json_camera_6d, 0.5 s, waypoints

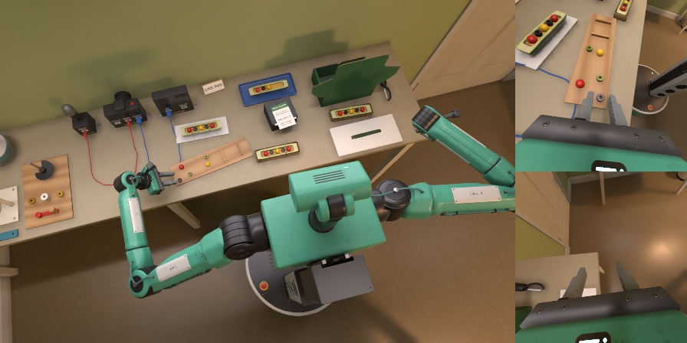R 695 -165 1380, 56 7 83, 33 90 -30, 57. L -355 29 1473, 67 -6 74, 40 87 -30, 28. Base. Camera 1461, -2 -31 -95
{"right": {"position": [0.695, -0.165, 1.380], "rotation": [0.762, -0.437, -0.478, 0.326, 0.897, -0.299], "gripper": 0.057}, "left": {"position": [-0.355, 0.029, 1.473], "rotation": [0.626, -0.498, -0.601, 0.405, 0.865, -0.295], "gripper": 0.028}, "base": [0.000, 0.000, 0.000]}

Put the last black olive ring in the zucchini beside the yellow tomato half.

{"right": {"position": [0.695, -0.165, 1.380], "rotation": [0.762, -0.437, -0.478, 0.326, 0.897, -0.299], "gripper": 0.057}, "left": {"position": [-0.339, 0.034, 1.505], "rotation": [0.629, -0.497, -0.598, 0.413, 0.865, -0.284], "gripper": 0.028}, "base": [0.000, 0.000, 0.000]}
